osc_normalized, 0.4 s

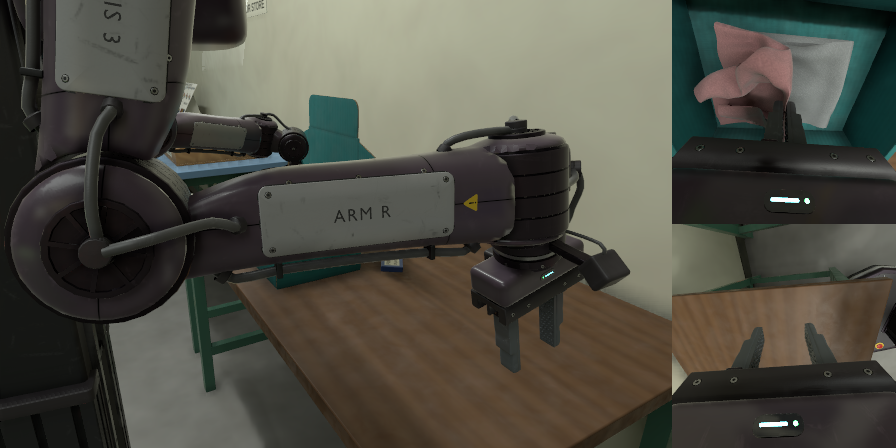R 401 -215 152, 24 4 -97, -96 -12 -24, 50. L 320 443 75, 7 7 -99, -15 99 6, 3. Base. Camera 51 -548 446, 32 89 -33, 94 -34 0

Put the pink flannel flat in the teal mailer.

[0.000, 0.002, 0.000, 0.000, 0.000, 0.000, 0.09, -0.022, 0.123, -0.101, -0.040, 0.006, 0.001, 0.98, 0.000, 0.000, 0.000]
